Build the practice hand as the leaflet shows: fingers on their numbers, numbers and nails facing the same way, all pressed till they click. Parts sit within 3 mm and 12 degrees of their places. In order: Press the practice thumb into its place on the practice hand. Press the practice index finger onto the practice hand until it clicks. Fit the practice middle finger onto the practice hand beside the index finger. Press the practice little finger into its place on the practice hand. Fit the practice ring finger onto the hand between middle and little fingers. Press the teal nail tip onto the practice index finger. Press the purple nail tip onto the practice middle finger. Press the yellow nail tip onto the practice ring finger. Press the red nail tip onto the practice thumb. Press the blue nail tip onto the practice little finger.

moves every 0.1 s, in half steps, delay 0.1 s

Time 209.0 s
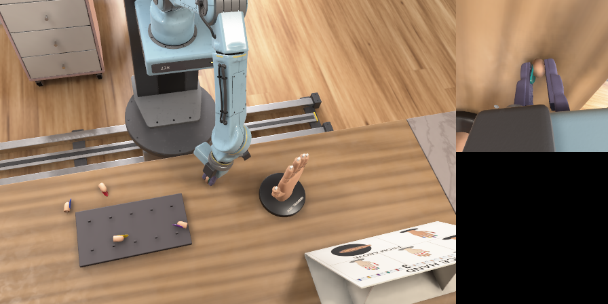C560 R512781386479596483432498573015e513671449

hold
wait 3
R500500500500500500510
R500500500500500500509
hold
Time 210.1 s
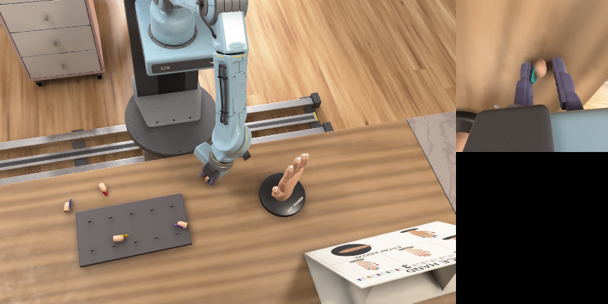C560 R512781386479596483432498573024e513671449

R503488498
R502474499
R500456500
R498450501
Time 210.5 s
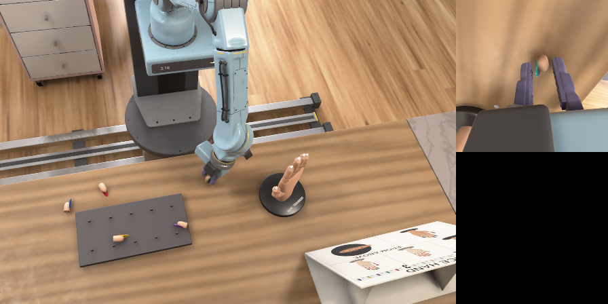C560 R513777385479596483432498573024e512670450

R498458501499500498500
R498476501498498497500
R497496500
R499508498499500498500
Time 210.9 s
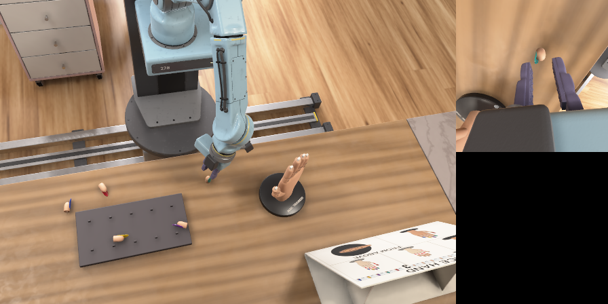C560 R513769386481596482431500572024e510664453

R500508500
hold
hold
hold
R500506500
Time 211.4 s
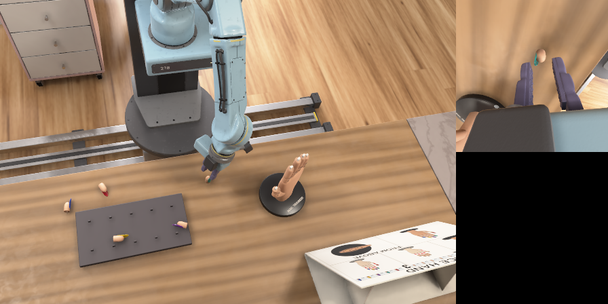C560 R513771386481596481431501573024e510664453

R502512499
R502526499
R500536500500502500500
R500538500
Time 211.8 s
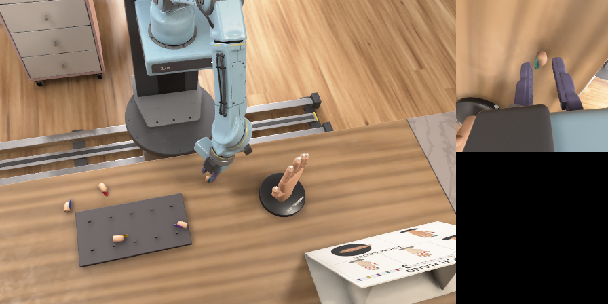C560 R513775386481596481431500573024e511666452

R500532500
R500520503
R500510503
R498504501
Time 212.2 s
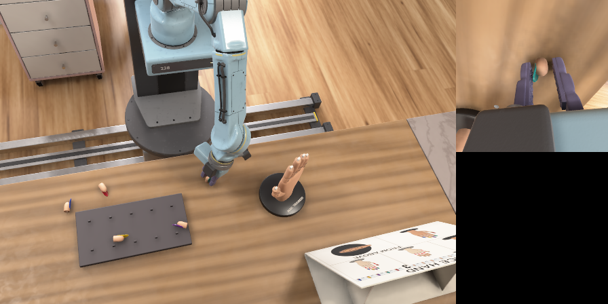C560 R513780386481596481432501573024e512670449

hold
hold
hold
R500500500500500500476
hold
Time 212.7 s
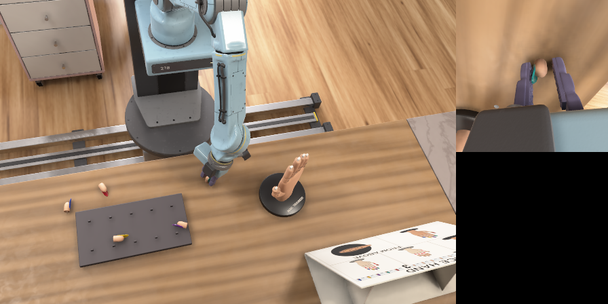C560 R512781386481596481432501573024e512670449

hold
hold
hold
hold
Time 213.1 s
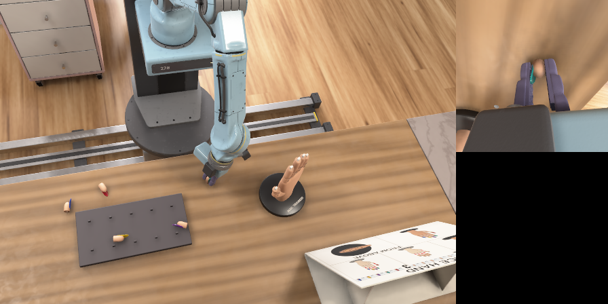C560 R512781386481596481432501573015e512670449

R502496499
R502490499
R510472497
R524450495
R540426491500498500500
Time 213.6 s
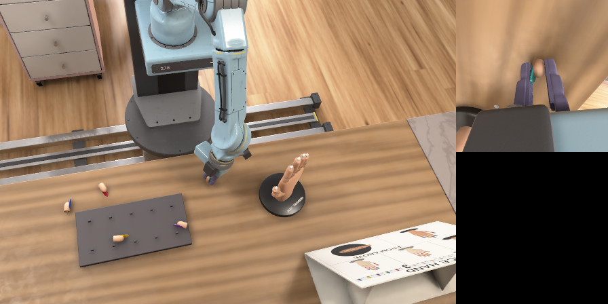C560 R513778385481596481432501573015e512669450

R554410486
R565398481498498501500
R569394480498496501500
R571394479
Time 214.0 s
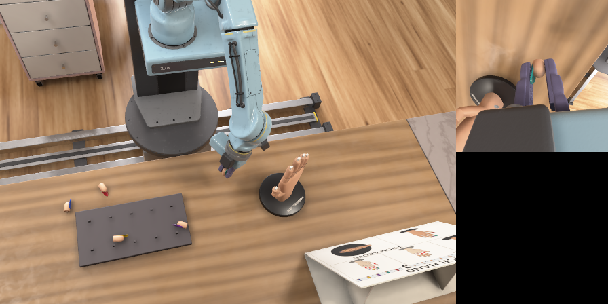C560 R525759382481596481431501572015e514663457

R572396480500498500500
R578396478
R577404477500498500500
R579418476
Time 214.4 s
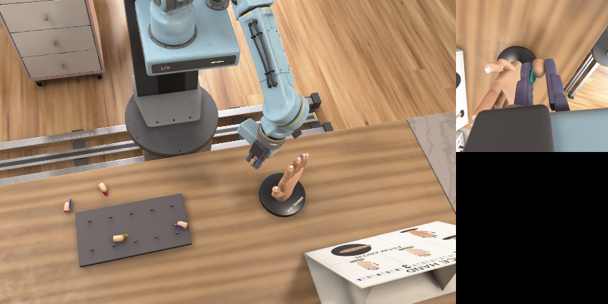C560 R541735378481596480429501571015e519662460

R574438479500498500500
R557464484
R533490488
R517502493
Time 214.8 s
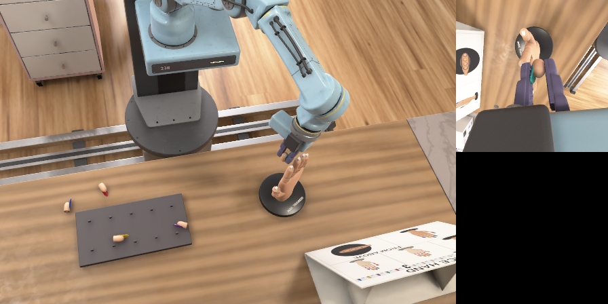C560 R556721374481596480428500570015e526672456

hold
hold
hold
R485504503
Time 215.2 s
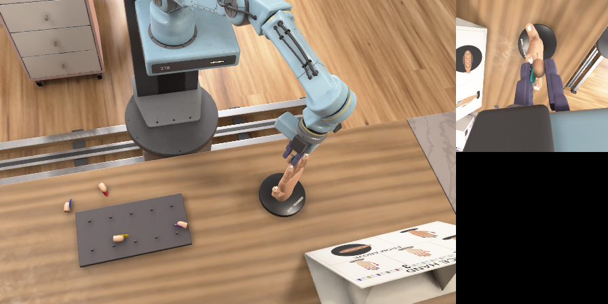C560 R558721373481596480428501570015e528675455

R469508508
R446518514
R431536520500502500500e455444523
R419554524e454450518
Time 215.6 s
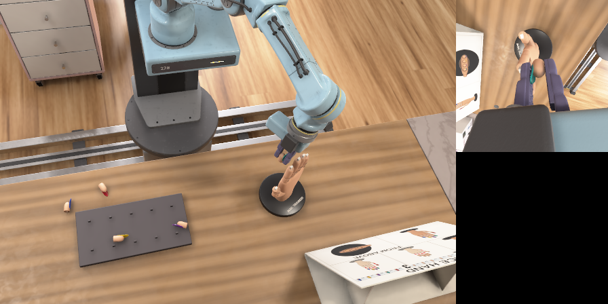C560 R552724375481596480428501570015e524668458

R413572526501502502500e461462514
R414586525501504502500
R420592523
R428594520501502502500
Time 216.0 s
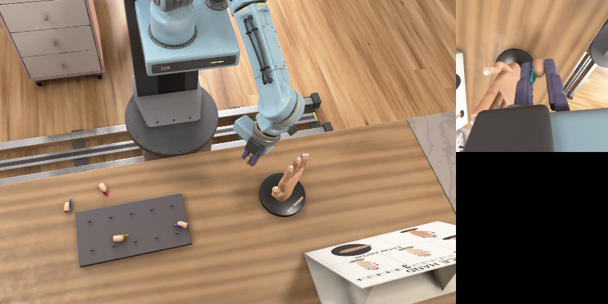C560 R533739380480596481430500571015e515659461

R432600519501504502500
R440606516
R449604515502502499500
R462596512502502499500
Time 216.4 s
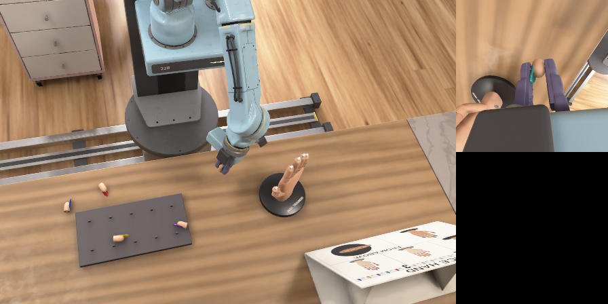C560 R519760384479596481432500573015e512662457

R476576508500502500500
R486550505
R494526502
R498510501
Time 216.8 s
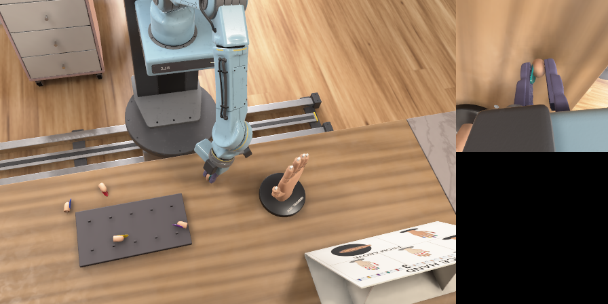C560 R512778386479596482432499574015e512669451

hold
hold
hold
R502502499501500502500
R500504500503500500500
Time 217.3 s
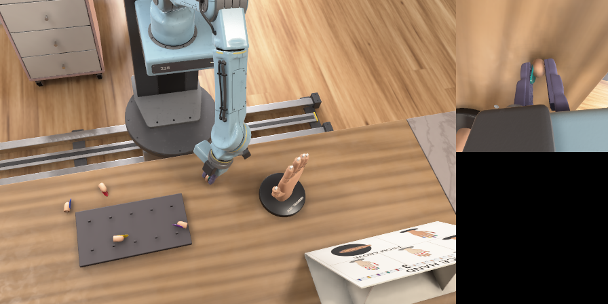C560 R512779386479596482432499574015e513669450

R500508500503500500500
R500508500
R500508500
R500508500
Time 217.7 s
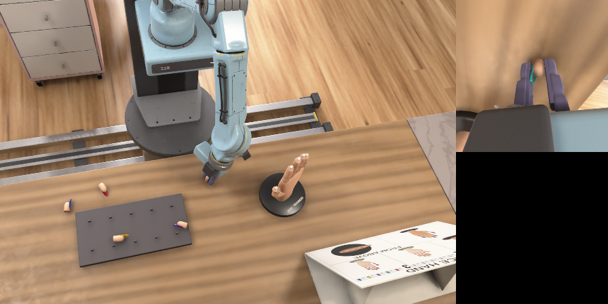C560 R512780386479596484432498574015e513671449

R500510500
R500500500
hold
hold
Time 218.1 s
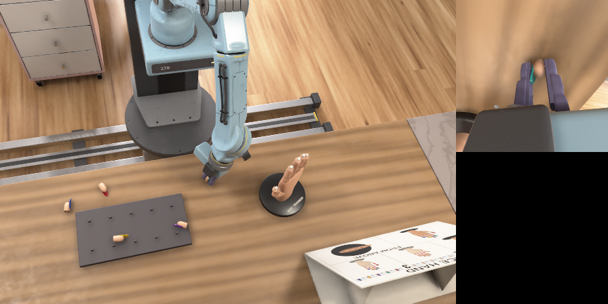C560 R512781386479596484432498574015e513671449

hold
hold
hold
R500500500500500500510
R500500500500500500509
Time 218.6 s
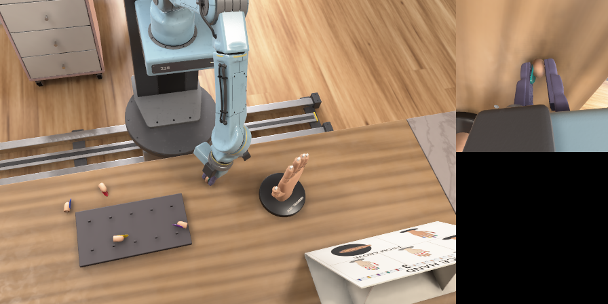C560 R512781386479596484432498574015e513671449

hold
hold
hold
R503500498
R504498495
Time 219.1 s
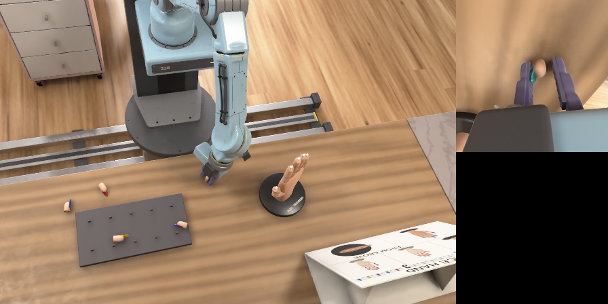C560 R512781386479596484432498574024e513671449

R504490495
R502480499
R500466500
R498458501499498498500
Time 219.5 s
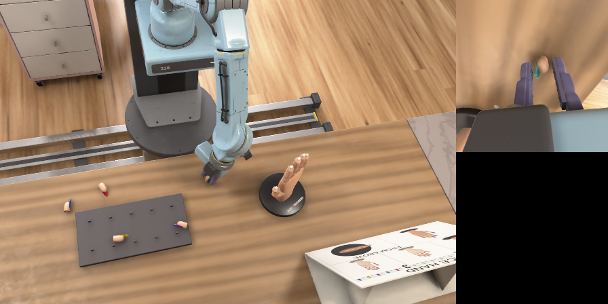C560 R513778385479596484432498574024e513670450

R498462501496496498500
R500474503496496498500
R501488502
hold
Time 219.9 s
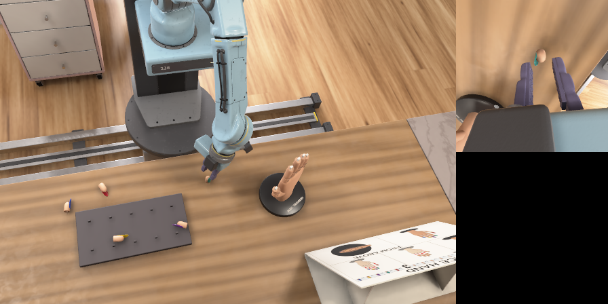C560 R513770386481596481431500572024e511665453

hold
R500504500
R502512499500502500500
R502526499
R502536499
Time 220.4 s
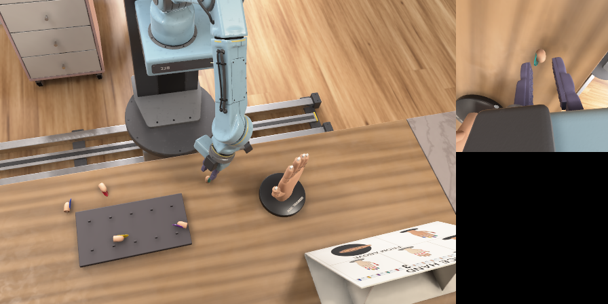C560 R513772386481596481431500573024e511665453

R500538500
R498532501499500498500
R497522502
R498510501
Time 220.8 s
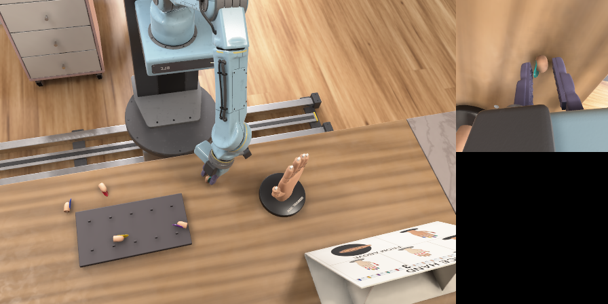C560 R513779386481596481431501573024e513670450

R500504500
hold
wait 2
R500500500500500500476
hold
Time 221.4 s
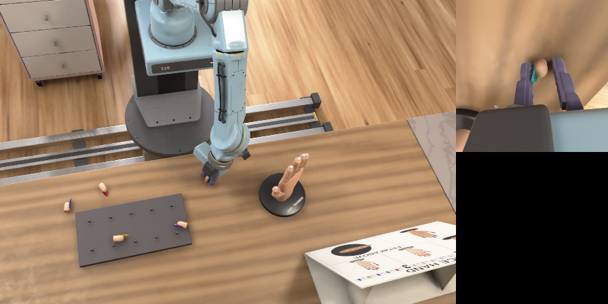C560 R512781386481596481431501573024e513670450

hold
hold
hold
hold
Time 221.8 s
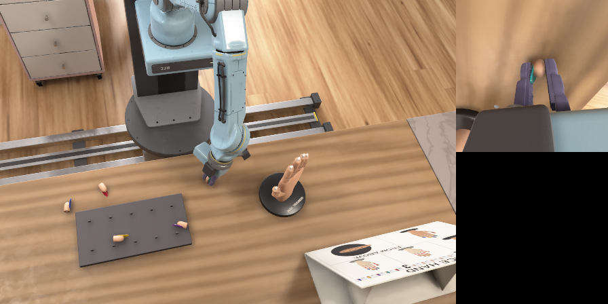C560 R512781386481596481431501573015e513670450

R502498499
R502490499
R510472497
R524450495
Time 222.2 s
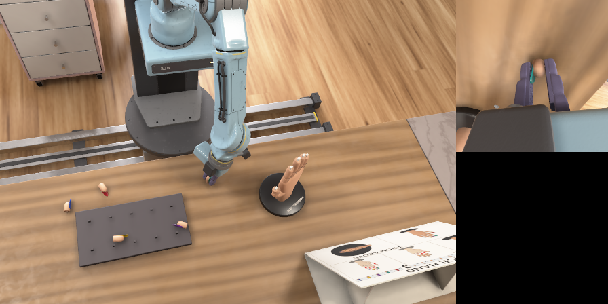C560 R513779386481596481431501573015e513670450

R540426491
R553408484501498502500
R565396481
R570394481500498500500
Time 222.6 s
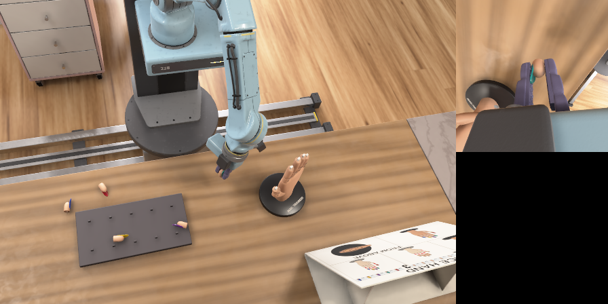C560 R523762383481596481431501572015e514664455

R572396480500496500500
R572396477
R577396477498498501500
R578402478498498501500
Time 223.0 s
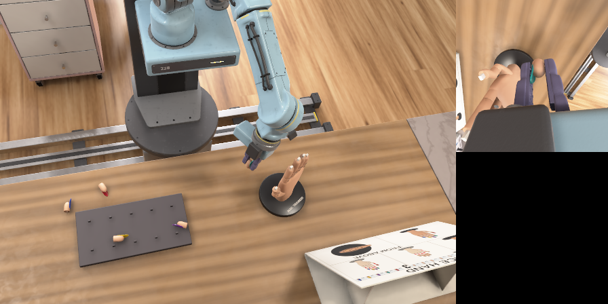C560 R539738379481596481429501571015e518662460

R578418478500496500500
R572440477
R556466482
R535490487
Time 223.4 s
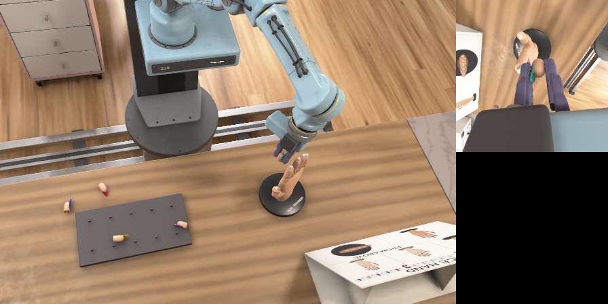C560 R555722374482596480428501569015e525669457

R515502494
R505504496
hold
hold
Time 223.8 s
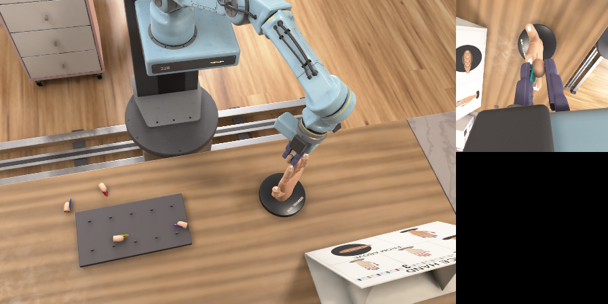C560 R558721373481596480428501569015e528674455

R500500500
R492500503
R479504505
R458512510
R438528517
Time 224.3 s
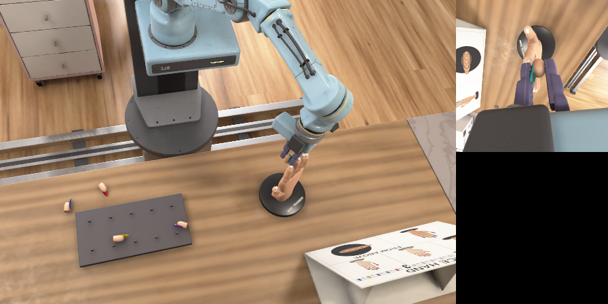C560 R556722374481596480428501569015e526672456

R422544522500502500500e455444523
R413564526501504502500e454454518
R413578526
R419588524501502502500
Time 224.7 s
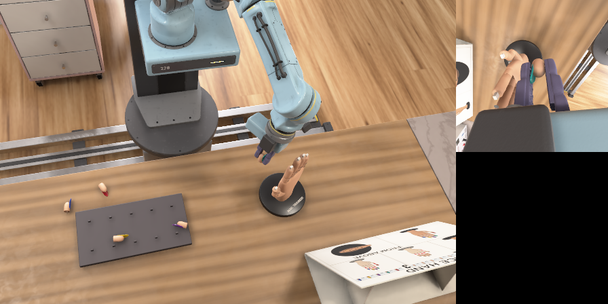C560 R540732378481596480429500570015e518661461

R424594520500504500500
R431598520
R437600518501502502500
R443606516501502502500
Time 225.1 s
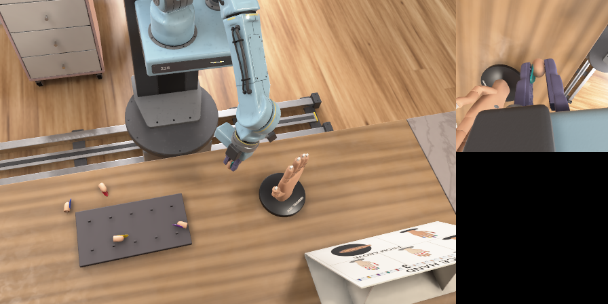C560 R523752383480596480430500572015e513659459

R457600512
R470586509500502500500
R480566507
R491538504
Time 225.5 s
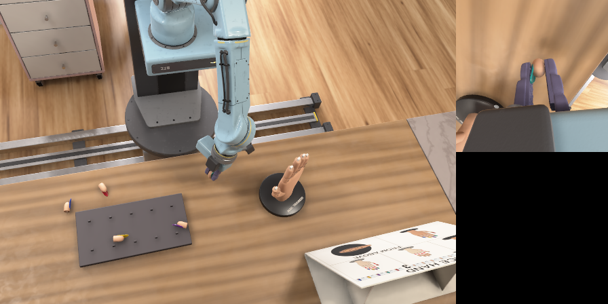C560 R513773386479596481431500573015e513667453

R497518502
hold
hold
hold
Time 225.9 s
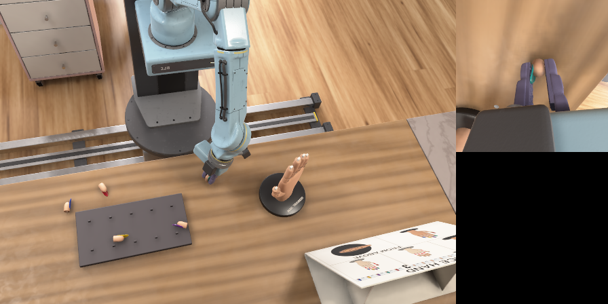C560 R512779386479596481432500573015e513669451

R499502498503502500500
R499504498
R500506500503500500500
R501508502
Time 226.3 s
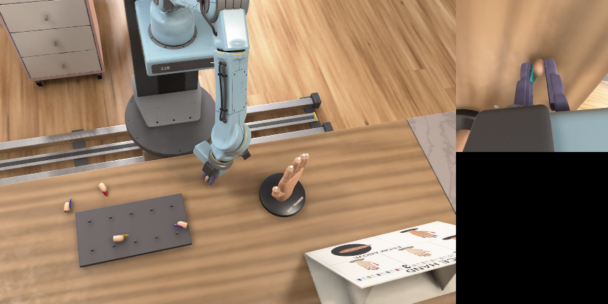C560 R512779386479596483432498573015e513670450

R500510500
R500510500
R500510500
R500500500
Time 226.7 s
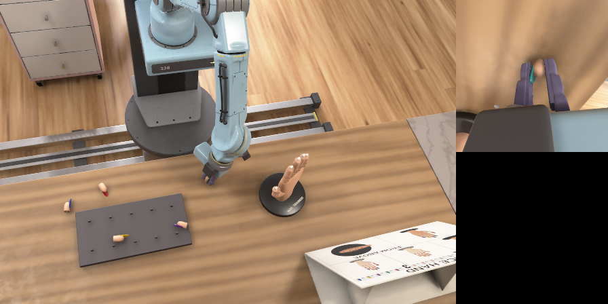C560 R512781386479596483432498573015e514671449

hold
hold
hold
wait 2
R500500500500500500510
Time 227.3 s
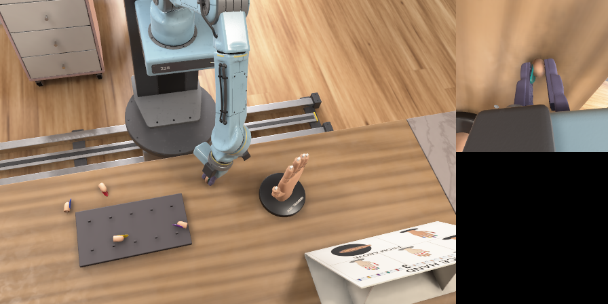C560 R512781386479596483432498573015e514671449

R500500500500500500509
hold
hold
R502500499
R504500495
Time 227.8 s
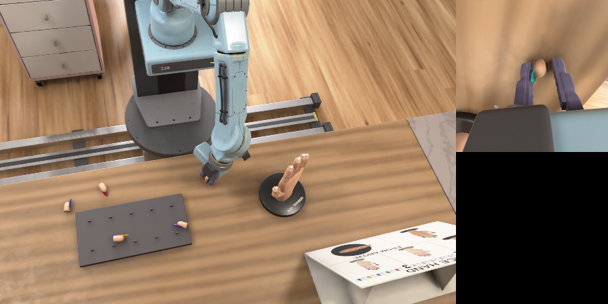C560 R512781386479596483432498573024e514671449

R504494495
R502484496
R500470500
R498460501499498498500
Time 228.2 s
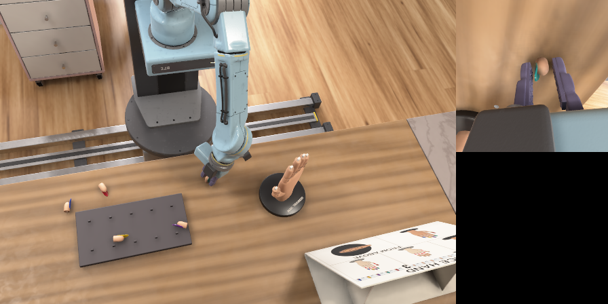C560 R513779385479596483432498573024e513671450

R498460501498498497500
R498470501
R501484502499500498500
R501494502
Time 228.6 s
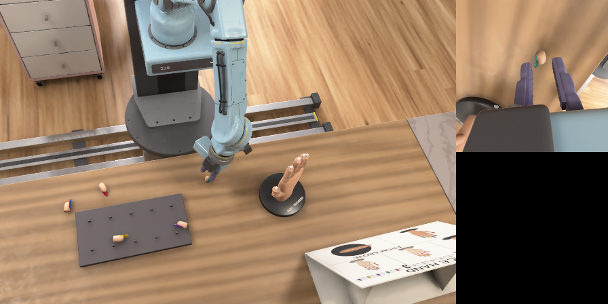C560 R512771385481596482431500573024e511665453

R500498500
hold
hold
R500506500
R502514499
